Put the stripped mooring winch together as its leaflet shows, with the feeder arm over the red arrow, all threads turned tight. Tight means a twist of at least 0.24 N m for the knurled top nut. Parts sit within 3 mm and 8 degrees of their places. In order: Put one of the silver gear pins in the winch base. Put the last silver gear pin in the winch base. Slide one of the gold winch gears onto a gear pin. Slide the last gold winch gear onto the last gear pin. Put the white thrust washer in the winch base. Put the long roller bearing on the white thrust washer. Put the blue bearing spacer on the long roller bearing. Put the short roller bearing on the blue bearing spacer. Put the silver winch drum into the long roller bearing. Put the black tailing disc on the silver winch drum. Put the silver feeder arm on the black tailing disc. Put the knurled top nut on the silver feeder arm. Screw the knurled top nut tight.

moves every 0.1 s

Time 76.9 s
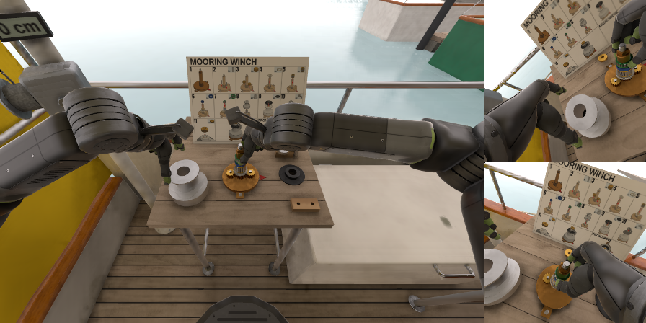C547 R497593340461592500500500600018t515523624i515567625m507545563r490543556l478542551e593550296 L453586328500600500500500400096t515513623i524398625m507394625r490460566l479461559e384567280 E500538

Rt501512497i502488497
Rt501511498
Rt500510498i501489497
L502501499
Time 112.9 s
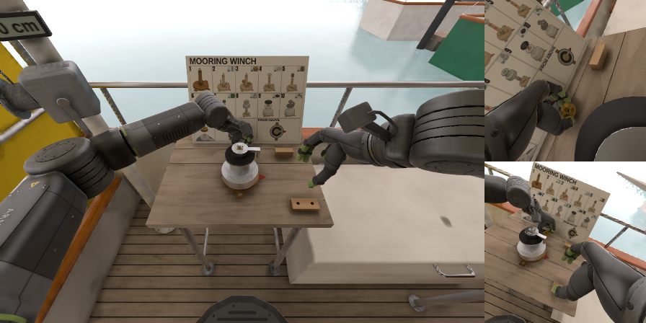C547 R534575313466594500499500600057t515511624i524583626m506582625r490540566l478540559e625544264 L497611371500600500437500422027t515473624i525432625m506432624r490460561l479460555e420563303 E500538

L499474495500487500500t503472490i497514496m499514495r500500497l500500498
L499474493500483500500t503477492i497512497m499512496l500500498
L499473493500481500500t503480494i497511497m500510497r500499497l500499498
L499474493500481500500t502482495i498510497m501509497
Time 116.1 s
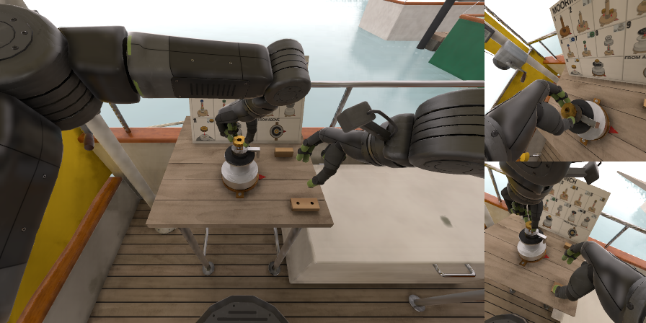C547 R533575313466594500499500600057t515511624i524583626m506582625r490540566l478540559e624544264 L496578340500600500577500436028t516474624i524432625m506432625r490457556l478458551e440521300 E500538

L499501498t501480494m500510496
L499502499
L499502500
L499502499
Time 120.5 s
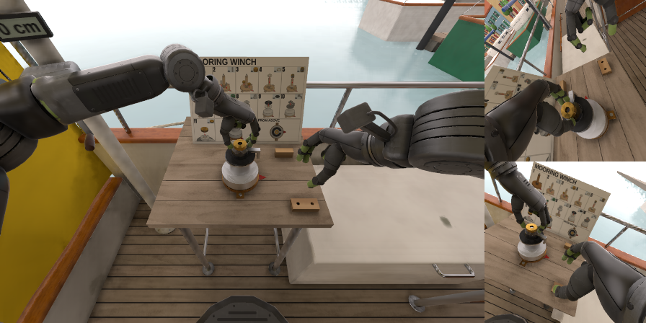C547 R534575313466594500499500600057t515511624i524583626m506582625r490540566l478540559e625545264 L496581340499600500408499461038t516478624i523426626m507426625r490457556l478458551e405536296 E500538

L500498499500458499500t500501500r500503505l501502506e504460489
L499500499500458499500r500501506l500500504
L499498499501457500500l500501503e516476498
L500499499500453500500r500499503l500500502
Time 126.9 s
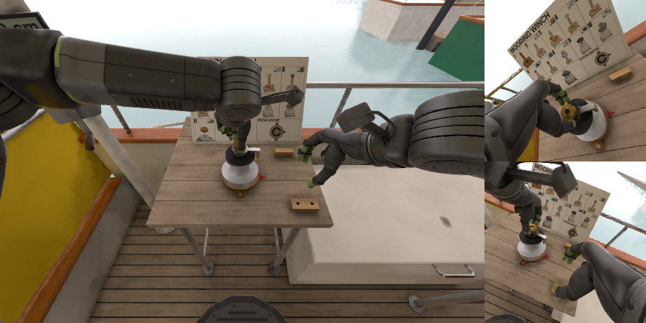C547 R534575313466594500499500600057t515511624i524583626m506582625r490540566l478540559e625544264 L496581341500600500527500404039t515481624i524427625m507426626r490460566l478461559e426519297 E500538

L499499499500444500500e554498506
L499500498499455501500
L499499498499477501500t501498500
hold
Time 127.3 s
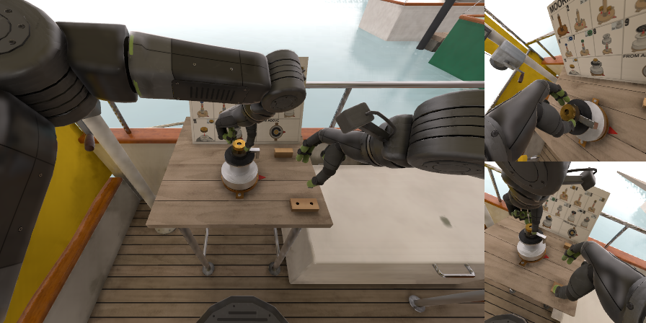C547 R533576313466594500499500600057t515511624i524583626m506582625r490540566l478540559e624544264 L495580341500600501576501435039t515480624i524427625m507426626r490460566l478461559e441519299 E500538

Lt500499500
L499499498500500500500
hold
hold
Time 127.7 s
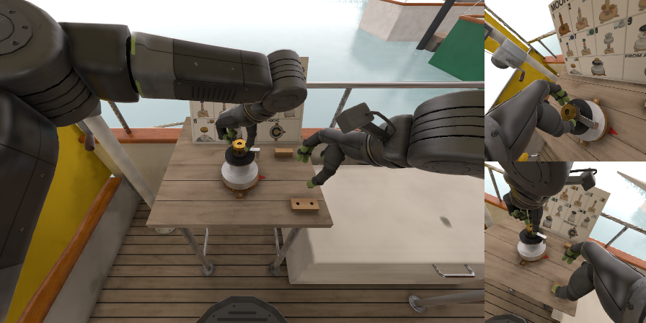C547 R533575313466594500499500600057t515511624i524583626m506582625r490540566l478540559e624544264 L495580341500600500577501436038t515480624i524427625m507426626r490460566l478461559e441519299 E500538

hold
L499499499500501500500t500497500i500502500m500503500
L499499499500506500500t500495500i500508500m500506500
L499499499500525499500t499500500i500507500
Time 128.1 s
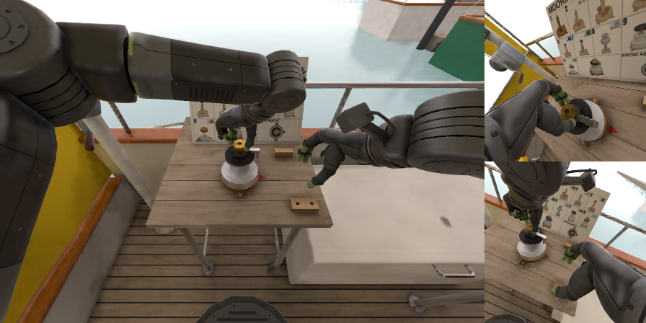C547 R533575313466594500499500600057t515511624i524583626m506582625r490540566l478540559e624544264 L496581341500600500572500430032t515478625i524432625m507430626r490460566l478461559e440519299 E500538

L499499500500546499500t500501500m500506500e460498496
L498499499500557500500t500498500i500501500m500501500
L499499498500560500500t501484497i499505499m500505498r500500499l501499499e446510493
L500499498500560500500t502472492i499510497m499509496r500500497l501499498
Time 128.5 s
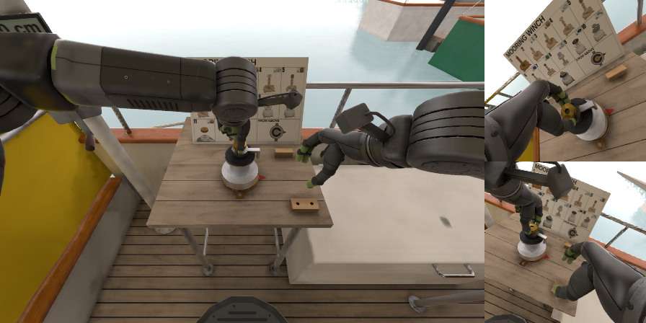C547 R533576313466594500499500600057t515511624i524583626m506582625r490540566l478540559e625545264 L496581341499600500509500400030t516478625i524433626m507433625r490460566l479461559e422520297 E500538

L500499498500558499500t502467489i498516495m499513495l501500497e455520492
L499499499500553499500m499512495r500500497l500500497
L499498499500548499500t502469489i498518494m500514494r500500497
L499498499500545499500r500500497l500500498
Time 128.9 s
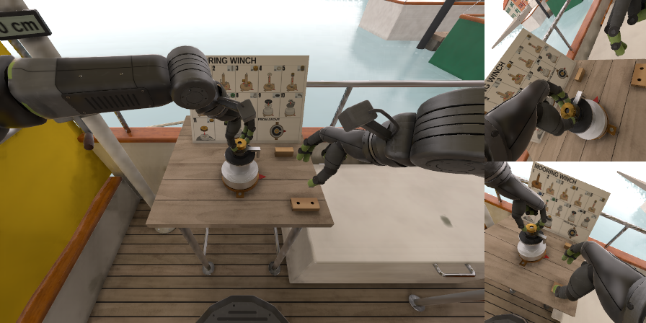C548 R534575313466594500499500600057t515511624i524583626m506582625r490540566l478540559e625544264 L496580340499600500437499422027t516476624i524433626m506434625r490460562l479460556e406528294 E500538

L499498499500544499500m500513495r500500497l501499498
L499498499500544499500e500539509
L499499499500545499500t501469489r500499497l500499498
L499499499500548499500t501470490l500500498
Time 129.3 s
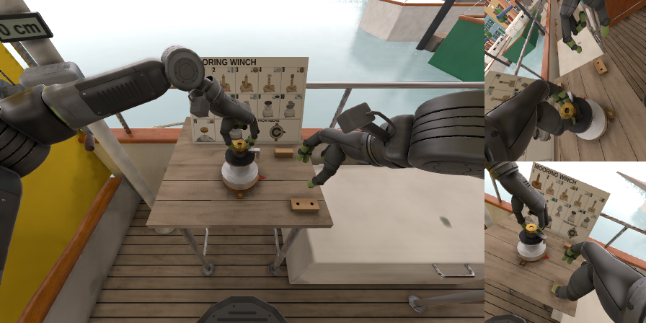C547 R534575313466594500499500600057t515511624i524583626m506582625r490540566l478540559e625544264 L496581340500600500401500484027t516475624i525433625m506433625r490459558l479459553e406543298 E500538

L499499498500551500500t501471490r500499498l500499498
L498499499500554500500t502469489r500499498
L498499499500557500500t501475492i497515495m500511496l500499499
L498498499500541500500t501477493i497514496r499499499
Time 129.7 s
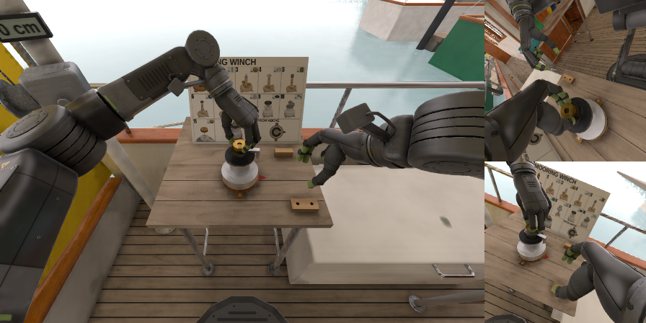C547 R534576313466594500499500600057t515511624i524583626m506582625r490540566l478540559e625544264 L496581340500600500418500558027t516476624i525433625m506433625r490458556l479458551e422549304 E500538

L498498499500518500500t501474492i497516495m500512495r499499499
hold
Lt501478494i497514496m500510497
Lt502474492i497516495m500512496r500499500
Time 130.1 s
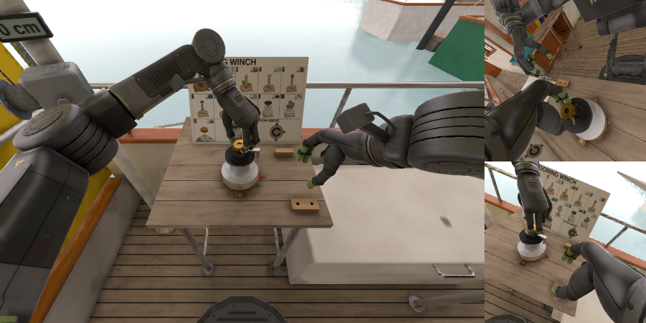C547 R533575313466594500499500600057t515511624i524583626m506582625r490540566l478540559e624544264 L496581340501600500423501564028t515476624i524433626m506433626r490457556l478458551e427549305 E500538

L498498499501503501500t503471490i497517494m500514494
L499499499501508501500t503469489i497518494m499515494e509494501
L499499499501512500500
L498498499500512500500t503471490m500513495
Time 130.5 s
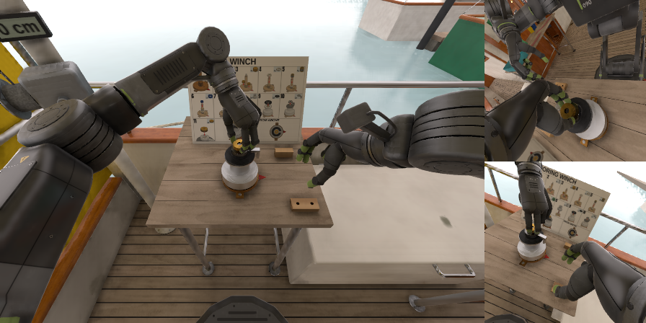C547 R533575313466594500499500600057t515511624i524583626m506582625r490540566l478540559e624544264 L496581340500600500432500573027t516475624i524433625m505433625r490457556l478458551e430548305 E500538

L498498499500508500500t501478494i498514496m501509497
Lt501477493m501510496
hold
Lt502474492i497516495m500512496
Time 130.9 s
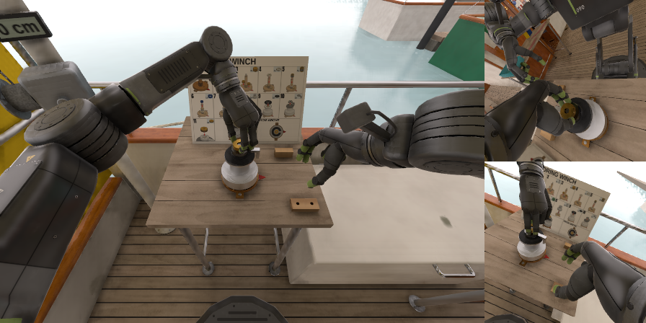C547 R533575313466594500499500600057t515511624i524583626m506582625r490540566l478540559e624544264 L496581340500600500436500576028t515475624i525433626m507433625r490457556l478458551e432548306 E500538

Lt502476493i497515496m499511496
Lt501490498i499506499m500505499
L499499499500497500500t500501500i501500500m501500500
L499499499500480500500t500501500i500499500m501499500
L498499500501460501500t500501500i500498500m500498500
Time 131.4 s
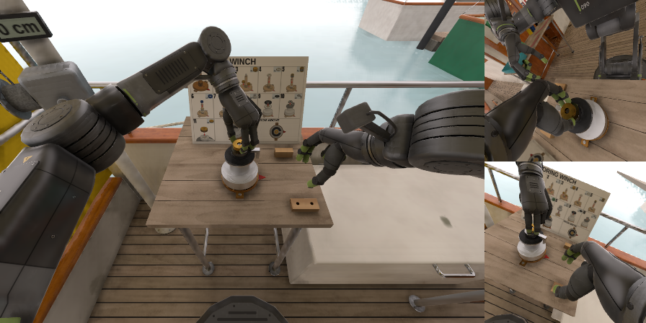C547 R533575313466594500499500600057t515511624i524583626m506582625r490540566l478540559e624544264 L496581340500600500427500568031t515478625i525431626m507431626r490457556l478458551e429548305 E500538

L498499499501448500500t501501500i500498500m500498500e449499488
L499499499500444499500t501504499i500496499m500497499
L500499499500446499500t500503500i499496499m500497499r500500503l500501501e459488484
L501499499500450499500t500501500m499498499r500502506l501502505e469477484
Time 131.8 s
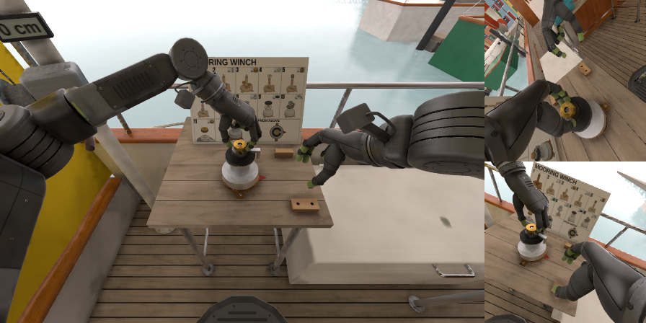C547 R534575313466594500499500600057t515511624i524583626m506582625r490540566l478540559e625545264 L496581340499600500400499498038t515480624i525427625m507427625r490457557l478459551e410546300 E500538

L501498499501453499500i499499500r500501504l500502504
L500497499501455499500i500501500r500502506
L499499499500456499500m500501500l501502503e498474493
L500499499500456499500i500501500r500502503l501501503e506470495
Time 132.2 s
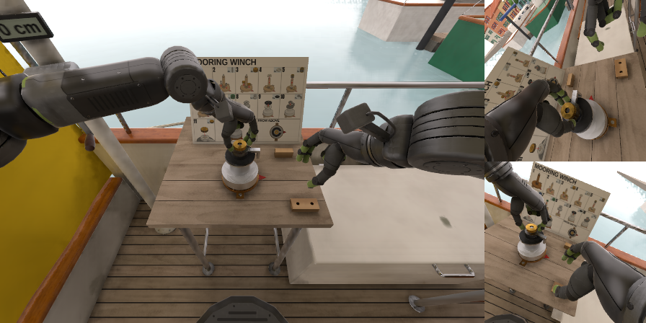C547 R534575313466594500499500600057t515511624i524583626m506582625r490540566l478540559e625545264 L496581340499600500422499437038t515480624i524427625m506426625r490459564l478461556e404534295 E500538

L500499499501455499500r500500502e516469498
L500498499501453500500l500500501
L500499499500448500500l500500501e537476506
L500499500500445500500
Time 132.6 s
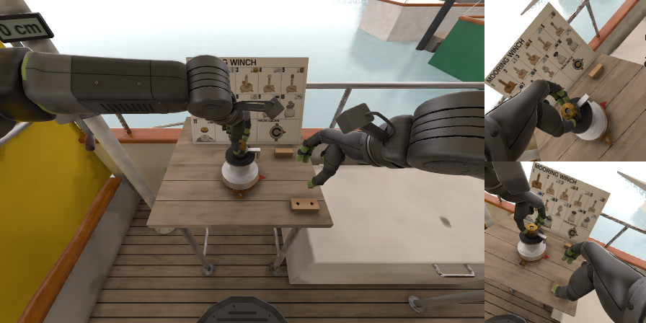C547 R534576313466594500499500600057t515511624i524583626m506582625r490540566l478540559e625545264 L496581340500600500471500404038t515480624i524427625m506427625r490460566l479462558e414523296 E500538

L499499500500443500500l500499501e553482507
L499499499500443500500
L499498499500442500500t500499500
L499499498499452500500
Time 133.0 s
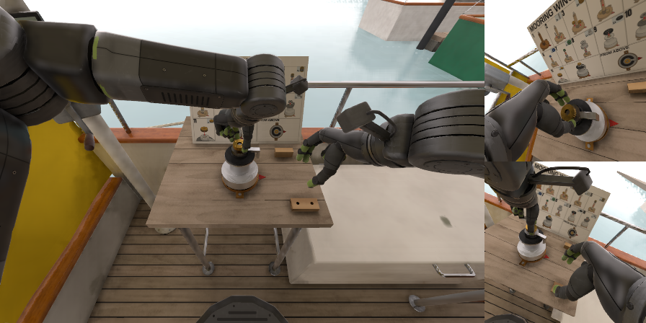C547 R534575313466594500499500600057t515511624i524583626m506582625r490540566l478540559e624544264 L495580341501600501551501414038t515481624i524427625m506427625r490459566l478461559e435518298 E500538

L499500498499473501500t500498500
L499500498
hold
hold
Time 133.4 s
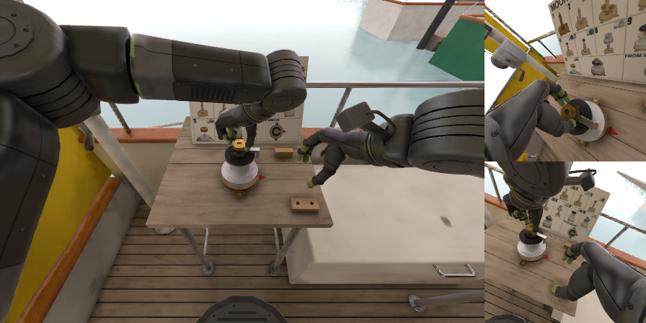C547 R533575313466594500499500600057t515511624i524583626m506582625r490540566l478540559e624544264 L495581341500600501577501436038t515480625i524427625m506427625r490459566l478461559e441519299 E500538

hold
hold
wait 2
Li500504500m500504500
L500500499500506500500i500509500m500509500e497496498
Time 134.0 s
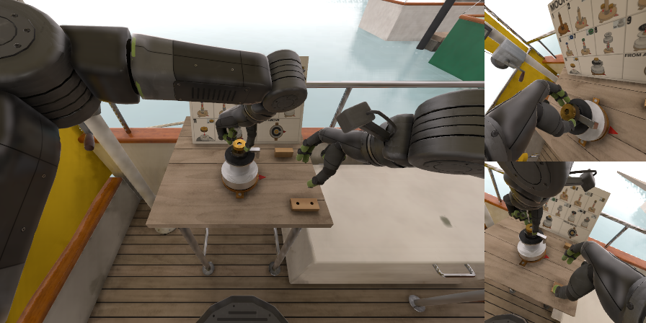C547 R533575313466594500499500600057t515511624i524583626m506582625r490540566l478540559e624544264 L495581340500600500577500436037t515480625i524428625m506428625r490459566l478461559e441520299 E500538

L500500499500526499500t500495499i500501500m500501500
L499499499500546499500t501483497i499504499m500504498r500500498l501500498
L498499498500557500500t502473493i498508497m500509496r500500497e450502494
L498499499500560500500t502469490i498513497m500514495l501500497
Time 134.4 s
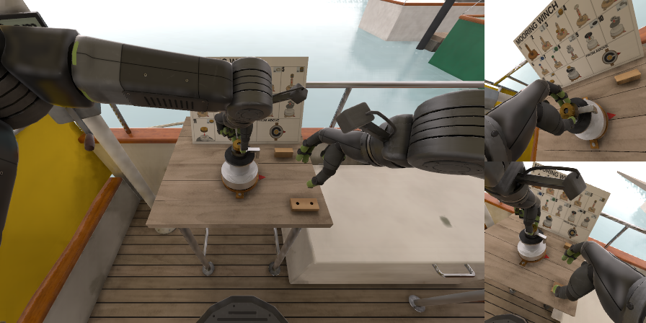C547 R533575313466594500499500600057t515511624i524583626m506582625r490540566l478540559e624544264 L496581340499600500519500402028t518475624i523432625m506431625r490459564l479461557e427519298 E500538

L498499500500560500500t500471490i499512497m500514495r500500497
L498499500500559499500t499471489i499514496m499516494r500500497l501500498e454518491
L499499500501553499500l500500498e464515491
L499498500501546499500r500500497l500500498
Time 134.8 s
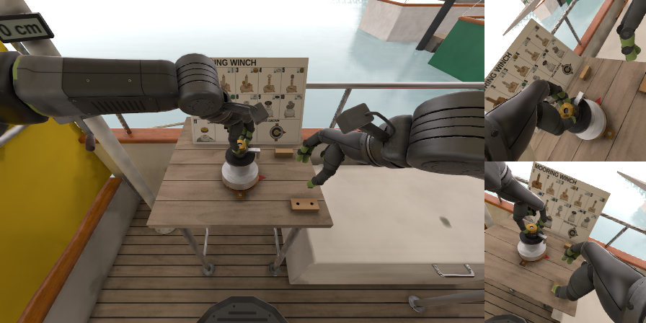C547 R534576313466594500499500600057t515511624i524583626m506582625r490540566l478540559e625545264 L496582340499600500443500418027t517474624i524433625m505432625r490460561l479461555e409526295 E500538

L499498500500543499500i498513496m500515495l500500498
L499498501500542499500
L499498501500542499500t499471490r500499498l500499498e499542510
L499498500500543499500e509546514
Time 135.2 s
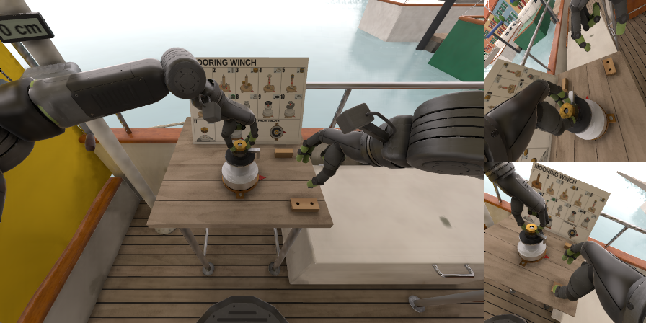C547 R534576313466594500499500600057t515511624i524583626m506582625r490540566l478540559e625545264 L496581340499600501409499459027t517475624i524433625m505432625r490460559l479461553e405538296 E500538

L499499500499547500500
L499499500500550500500r500499498l500499499
L499499500500554500500
L499499500499558500500e553504516
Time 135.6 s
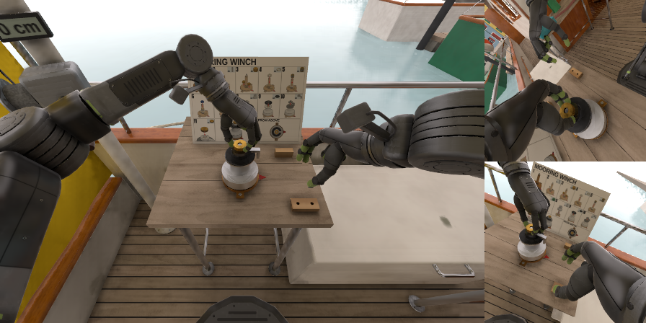C547 R534575313466594500499500600057t515511624i524583626m506582625r490540566l478540559e625544264 L496581340499600501408499539027t517474624i524433625m505432625r490458556l478459551e416549302 E500538

L499499500499543500500t498471490m501515494r499499499l500499500
L500498499499520500500
hold
hold
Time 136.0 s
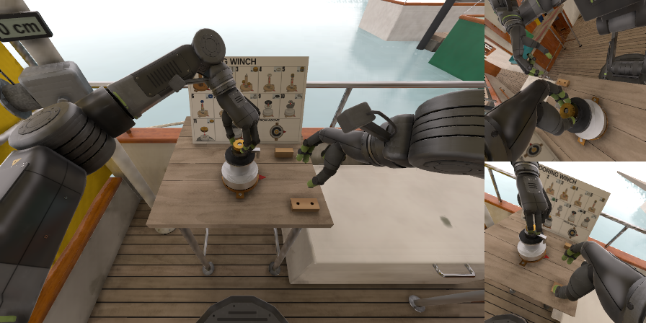C547 R534575313466594500499500600057t515511624i524583626m506582625r490540566l478540559e625544264 L496581340500600500423500564027t516475624i524433625m506432625r490457556l478458551e427549305 E500538

L500498499500499500500t499473491i498512497m499514495
L500499500500494500500t499488497i499505499m500506498
L500499500500474500500t501500500i500499500m501500500
L500499500500454500500t501501500i500499500m500499500e457498488
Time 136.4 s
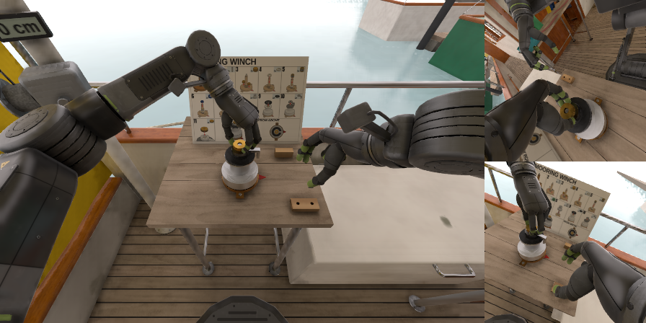C547 R534575313466594500499500600057t515511624i524583626m506582625r490540566l478540559e625544264 L496581340499600500414499551029t516476624i525433625m507431625r490457556l478458551e422549304 E500538

L499499500500446499500t500501500i500498500m500498500
L499498499500447499500t500501500i500498500m500498500e460482483
L500499499500450499500t501503500i500497500m500496500
L500498499501453499500i500497500
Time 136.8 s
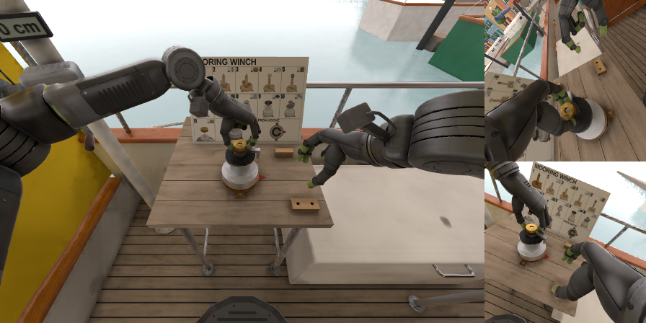C547 R534575313466594500499500600057t515511624i524583626m506582625r490540566l478540559e625545264 L496581340499600500405499469036t516479625i525429625m507427625r490457556l478458551e406543298 E500538

L500499499501456499500m500499500e491472490
L499499499500457499500t500502500i499500500r500501502l500501501
L500499499500456500500t499500500r500501504l501502503e510470497
L500499499500455500500i499500500l501502506e520470500
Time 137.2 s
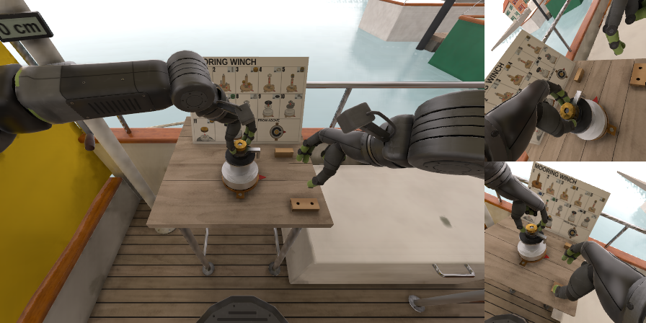C547 R534575313466594500499500600057t515511624i524583626m506582625r490540566l478540559e625544264 L496581340499600500442500419038t516481625i524428625m507427625r490459559l478460553e406531295 E500538

L500498500500451500500r500501506l500500504
L500498500500446499500l500500503e538476506
L499499499500442500500r500499503l500500502
L499498499500440500500r500500502
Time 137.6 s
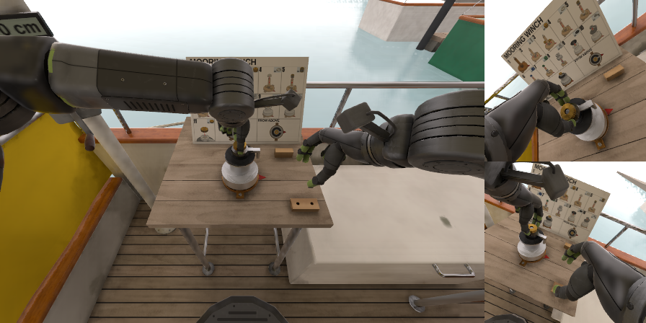C547 R534575313466594500499500600057t515511624i524583626m506582625r490540566l478540559e625544264 L496581341501600500517500401038t515480625i523428625m507427625r490459564l478460557e420521297 E500538

L499499499500439500500r500500502l501500502e558493508
L499499499500440501500
L499499498500459501500
L499499498499482501500t500499500r500501501l500501501
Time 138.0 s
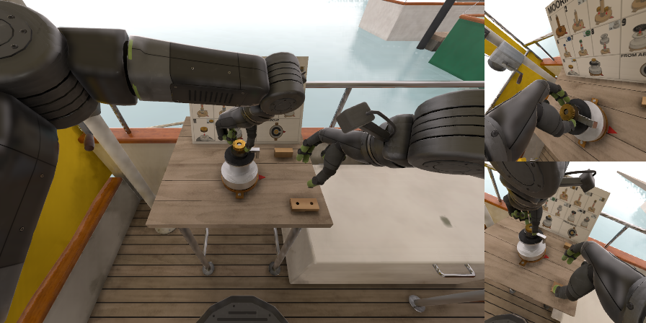C547 R533575313466594500499500600057t515511624i524583626m506582625r490540566l478540559e624544264 L495581341500600501576501435038t515480625i523428625m507427625r490459565l479460559e440520299 E500538

L498499498
hold
hold
hold
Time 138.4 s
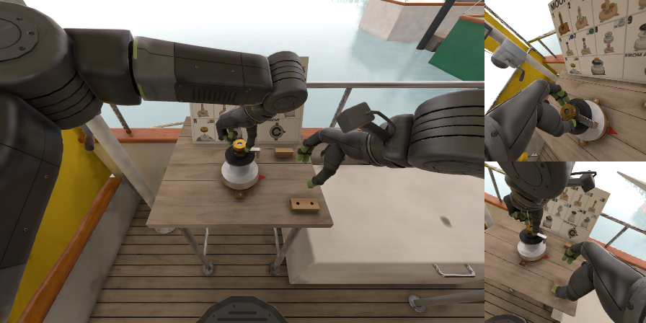C547 R533575313466594500499500600057t515511624i524583626m506582625r490540566l478540559e624544264 L496581340499600500577501437038t516480625i523427625m507427625r490460566l478461560e441520300 E500538

L499499499500501500500i500504500m500505500
L499499499500506499500i500505500
L499499499500526499500m500505500e479495497
L499499499500546500500i500505500m500505500
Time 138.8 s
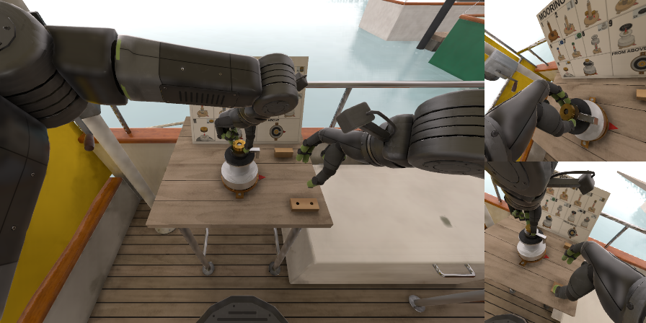C547 R533575313466594500499500600057t515511624i524583626m506582625r490540566l478540559e624544264 L496581340500600500566500425033t515480625i524432625m507431626r490460566l478461560e437519299 E500538

L499499499500557500500i500505500m500501500e451502494
L500499498500560500500t500493499i500502500m499503499
L500499498500559500500t501480495i499507497m499508496r500500497l501499498e447517492
L500499498500559499500t502470491i498513495m499514494e454516490
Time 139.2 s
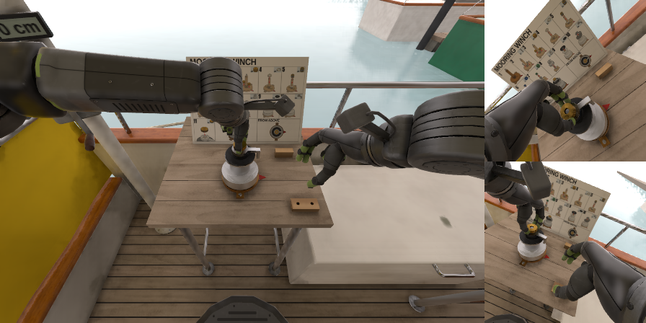C547 R534575313466594500499500600057t515511624i524583626m506582625r490540566l478540559e625544264 L496581340499600500476500403028t516477624i524433625m506434625r490460565l479461559e416523296 E500538

L499499498500553499500t502470490i498515495m500515494r500500497l501499497
L499498499500546499500t502470490i498516495m500515494r500500497
L499499499500543499500t501471490m500516494r500500497l501500498e484523500
L500499499500542499500r500500497l500500498
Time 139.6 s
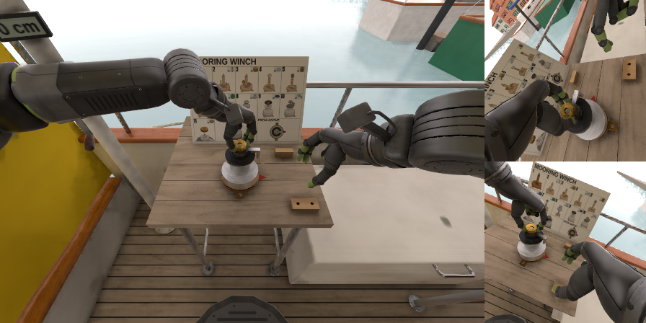C547 R534575313466594500499500600057t515511624i524583626m506582625r490540566l478540559e625544264 L496581340499600500425500434027t516476624i524434625m506434625r490460562l479460556e405531294 E500538

L500498499500542499500r500500497l500500498e500541510
L499499499499543500500e508547513
L498499499499547500500r500499497l500499498
L498499498500550500500
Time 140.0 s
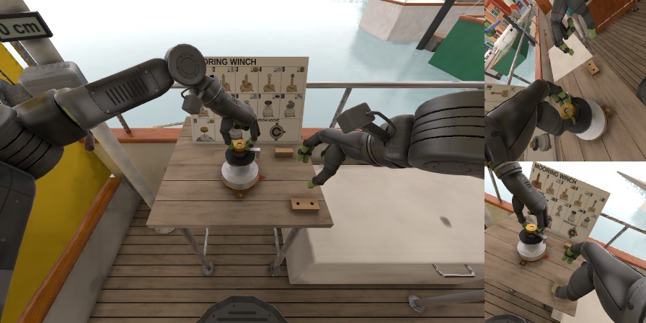C547 R534575313466594500499500600057t515511624i524583626m506582625r490540566l478540559e625544264 L496581340500600500400500500027t516476624i524434625m506434625r490460558l478459553e408546299 E500538

L498499499500555500500
L498499499500558500500r500499499l500499498e553503516
L498499498500543500500
L498498499501520500500
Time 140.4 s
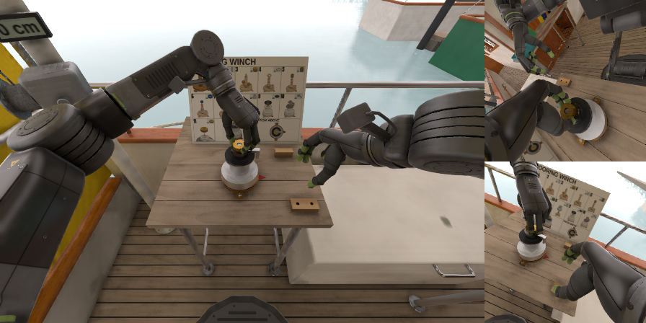C547 R533575313466594500499500600057t515511624i524583626m506582625r490540566l478540559e624544264 L496581340500600500422500563027t516476624i524434625m506434625r490459557l478458551e425549305 E500538

L498498499r500499499
hold
Lt501474492i497515496m500514494
L498499499500498500500t501488497i499507498m500507497
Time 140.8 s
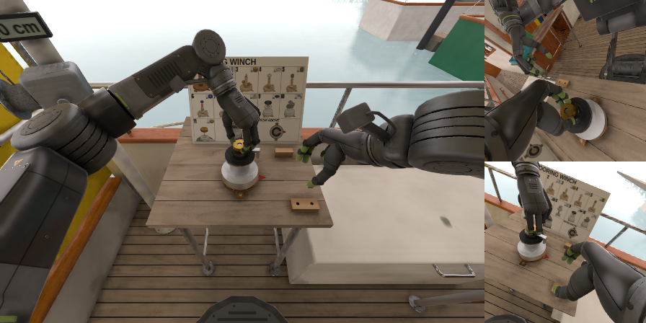C547 R533575313466594500499500600057t515511624i524583626m506582625r490540566l478540559e624544264 L496581340500600500423500564027t515476624i524434625m506433625r490458556l478458551e427549305 E500538

L498499499500497500500t501500500i501500500m499500500r500501501
L499499499500481501500t500501500i500499500m500499500
L499499500500459501500t501501500i500498500m500499500e461498490
L498499500501447500500t501501500i499498500m500498500
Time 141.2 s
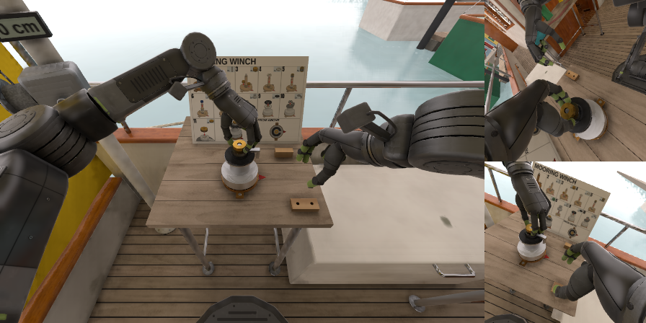C547 R533575313466594500499500600057t515511624i524583626m506582625r490540566l478540559e624544264 L496581340499600500405499530032t515478624i525431626m506431626r490459557l478458551e419549303 E500538

L499499499501447499500t501503500i500497500m500497500e459485484
L500498499501449499500i499496499m500496499r500501502l500502504e468472483
L501498499500452499500t500501500r500501506l500501503e479454482
L500499499500455499500i499498500m501498500l501502505e491450484
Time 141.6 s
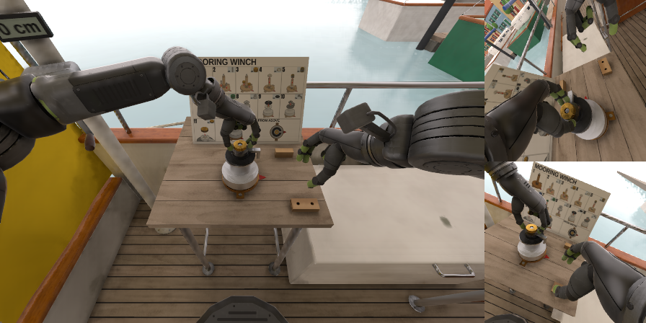C547 R534575313466594500499500600057t515511624i524583626m506582625r490540566l478540559e625544264 L496581340499600500409499459039t516480624i524427625m506426625r491460561l478460554e406537296 E500538

L499499499501458499500l501500503
L499499499501459499500m500501500r500500502l500500503
L500499499500459499500t499500500i500501500r500500502l500500502
L500499499500457500500r500500502
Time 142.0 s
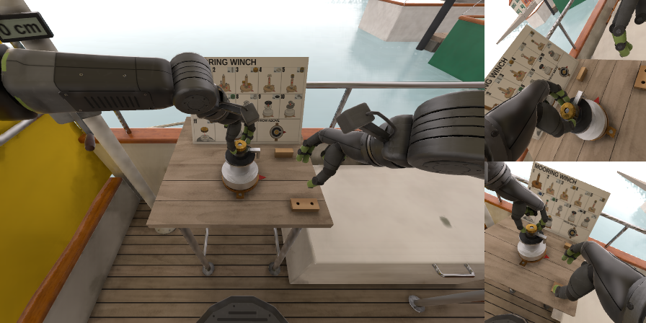C547 R534576313466594500499500600057t515511624i524583626m506582625r490540566l478540559e625545264 L496582340500600500448500415038t515480624i523427625m506427625r490460564l478460558e408523293 E500538

L500498500500452500500r500500502l500500501
L500498500500447500500l500500501
L499499500500443500500e551484507
L499499499500439500500l501501501
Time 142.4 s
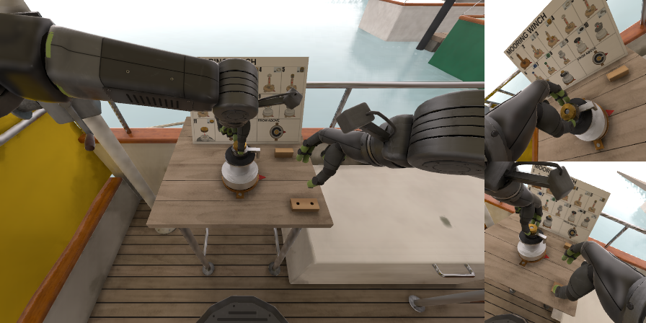C547 R534575313466594500499500600057t515511624i524583626m506582625r490540566l478540559e625544264 L496581341501600500523500403038t514481624i523427625m506427625r490460566l478460559e424515295 E500538

L499499499500438500500e559495506
L499499498500444501500t501499500
L500498498500467501500
L499499498499487500500t501498500
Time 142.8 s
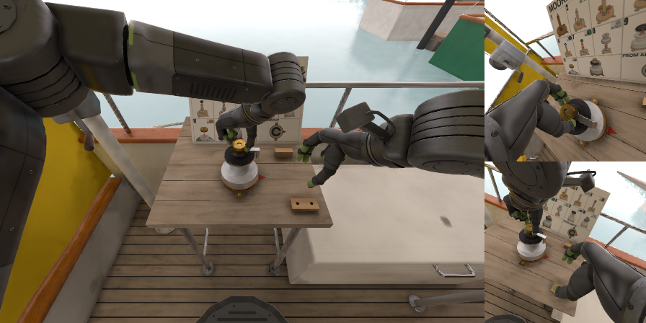C547 R533575313466594500499500600057t515511624i524583626m506582625r490540566l478540559e624544264 L495581341500600501576501435038t515480624i523427625m506427625r490460566l479461559e442514297 E500538

L498499498t500499500
hold
hold
hold
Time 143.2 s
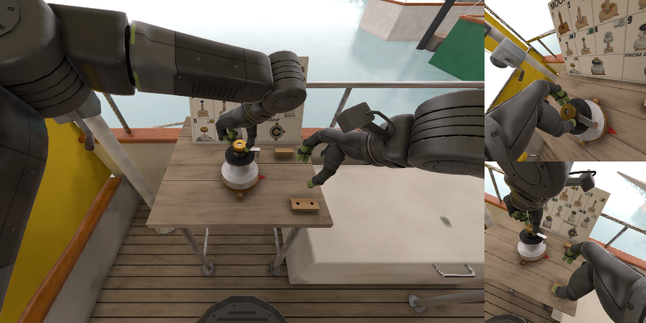C547 R533575313466594500499500600057t515511624i524583626m506582625r490540566l478540559e624544264 L496581341500600500577500436038t515480624i523427625m506427625r491460566l479461559e443514297 E500538

L500500499500501500500i500506500m500505500
L499500499500506500500i500510500
L499499499500526500500i500505500m500505500
L499498499500546500500i500504500m500505500e461495495
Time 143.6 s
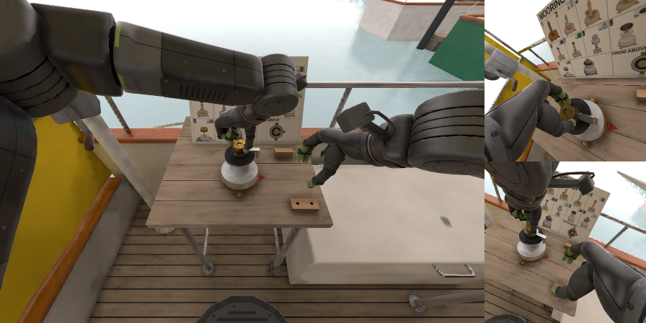C547 R533575313466594500499500600057t515511624i524583626m506582625r490540566l478540559e624544264 L496581341500600500559500419032t515480624i524433626m506432625r491460566l479461559e439514297 E500538

L499499498500558500500i500499500m500505500
L499499498500560500500t500493499i500504499m500502499e446508494
L500499498500558499500t501481496i499510497m500506497r500499498l500499498
L501499498500556499500t502471491i498516495m500512494r500500497l500500497e453520494
